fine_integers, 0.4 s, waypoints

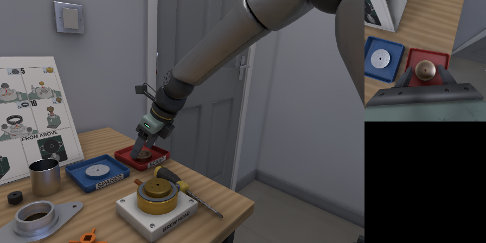R 636 51 32, 43 16 -89, 35 -94 0, 68. Camera 134 433 323, 65 -70 -31, -72 -69 5
63604,5125,3171,-29271,-5213,-7160,6818

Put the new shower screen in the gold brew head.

62218,10422,7445,-29194,-5224,-7438,7218
